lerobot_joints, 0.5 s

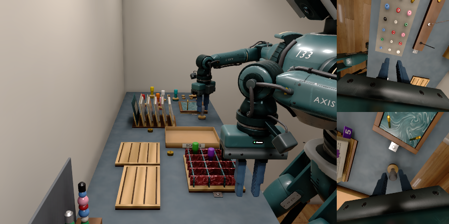R joints 116 99 -125 120 -98 85 -109, 308 -444 52, -1 -1 -100, -75 -66 1, 32. L joints 112 87 -104 126 96 -96 -50, 331 363 152, 1 0 -100, 100 1 1, 20. Torso joints 342. Base. Camera 495 853 466, -2 -95 -32, -100 2 2
{"right_j1.pos": 116.3, "right_j2.pos": 98.9, "right_j3.pos": -125.0, "right_j4.pos": 119.7, "right_j5.pos": -98.0, "right_j6.pos": 85.0, "right_j7.pos": -108.6, "right_grip.pos": 29, "left_j1.pos": 111.9, "left_j2.pos": 86.8, "left_j3.pos": -103.5, "left_j4.pos": 126.0, "left_j5.pos": 95.7, "left_j6.pos": -95.6, "left_j7.pos": -50.0, "left_grip.pos": 18, "t1.pos": 342.4, "forward.pos": 0.0, "left.pos": 0.0, "turn_left.pos": 0.0}

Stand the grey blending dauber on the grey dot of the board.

{"right_j1.pos": 116.3, "right_j2.pos": 98.9, "right_j3.pos": -124.9, "right_j4.pos": 119.8, "right_j5.pos": -98.0, "right_j6.pos": 85.1, "right_j7.pos": -108.6, "right_grip.pos": 11, "left_j1.pos": 111.9, "left_j2.pos": 86.8, "left_j3.pos": -103.5, "left_j4.pos": 126.0, "left_j5.pos": 95.7, "left_j6.pos": -95.6, "left_j7.pos": -50.0, "left_grip.pos": 18, "t1.pos": 342.4, "forward.pos": -0.1, "left.pos": -0.2, "turn_left.pos": 0.0}
